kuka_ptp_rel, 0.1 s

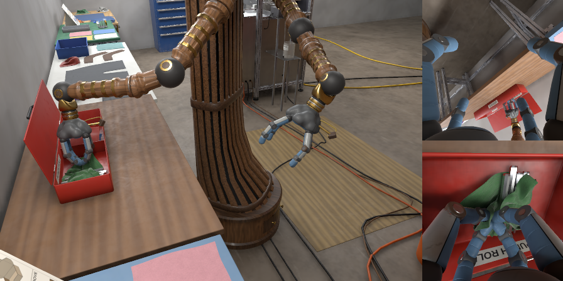R joints 99 52 74 63 -35 -92 -71, -322 -831 900, 20 -19 -96, 2 -98 20, 7, tips 0 -17 175, 10 -1 172, 0 10 173, -10 0 173. L joints -49 59 -34 27 65 -75 -169, 407 -547 990, -44 -39 -81, 70 -72 -2, 160, tips 0 89 179, 90 0 179, 0 -90 179, -90 0 179. Torso joints 528. Base. Camera 643 -1505 1599, -41 76 -51, 89 46 -3

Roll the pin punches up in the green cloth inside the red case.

R: PTP_REL {A1 -0.26, A2 -0.02, A3 -0.37, A4 -0.05, A5 -0.59, A6 0.06, A7 0.59}
R: GRIP(0.0)
L: PTP_REL {A1 -0.02, A2 0.02, A3 0.01, A4 -0.07, A5 0.01, A6 0.01, A7 -0.04}
L: GRIP(159.5)
